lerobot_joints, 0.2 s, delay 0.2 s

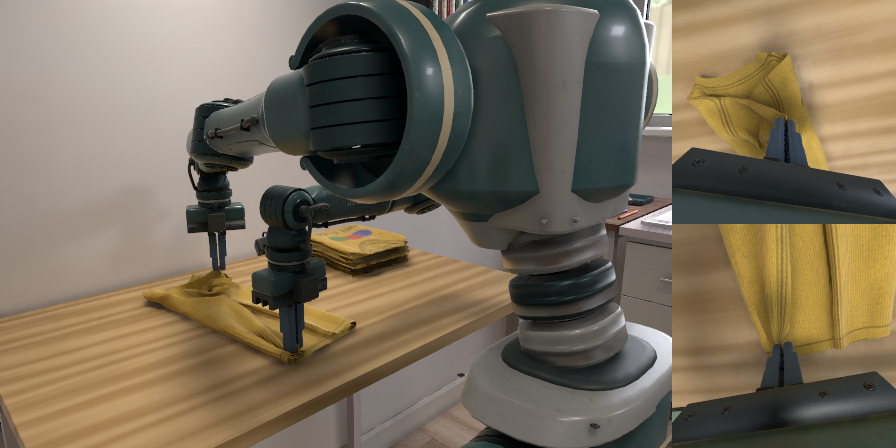R joints 59 -7 -89 88 -121 94 88, 305 132 826, 0 0 -100, 12 -99 0, 3. L joints 83 -3 -106 25 101 -77 2, 625 80 864, 0 1 -100, -43 -90 -1, 3. Torso joints 405. Base. Camera -305 561 1186, 74 -63 -23, -65 -76 -2
{"right_j1.pos": 59.3, "right_j2.pos": -7.5, "right_j3.pos": -89.2, "right_j4.pos": 88.4, "right_j5.pos": -120.6, "right_j6.pos": 93.7, "right_j7.pos": 87.9, "right_grip.pos": 3, "left_j1.pos": 83.0, "left_j2.pos": -2.6, "left_j3.pos": -106.5, "left_j4.pos": 25.2, "left_j5.pos": 101.1, "left_j6.pos": -77.0, "left_j7.pos": 2.2, "left_grip.pos": 3, "t1.pos": 404.7, "forward.pos": 0.0, "left.pos": 0.0, "turn_left.pos": 0.0}

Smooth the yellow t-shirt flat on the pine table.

{"right_j1.pos": 59.3, "right_j2.pos": -7.5, "right_j3.pos": -89.2, "right_j4.pos": 88.4, "right_j5.pos": -120.6, "right_j6.pos": 93.7, "right_j7.pos": 87.9, "right_grip.pos": 4, "left_j1.pos": 81.8, "left_j2.pos": -6.0, "left_j3.pos": -106.0, "left_j4.pos": 18.7, "left_j5.pos": 101.2, "left_j6.pos": -77.5, "left_j7.pos": -2.2, "left_grip.pos": 4, "t1.pos": 404.5, "forward.pos": 0.0, "left.pos": 0.0, "turn_left.pos": 0.0}
